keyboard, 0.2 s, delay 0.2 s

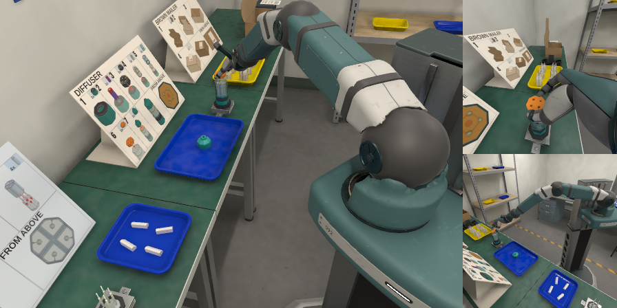R -68 602 1161, -62 73 27, 40 0 92, 22, tips 16 20 124, 15 71 125, 6 44 66. Base. Camera 758, -3 65 76, 100 5 0

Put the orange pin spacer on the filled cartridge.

> f3 w1 x15
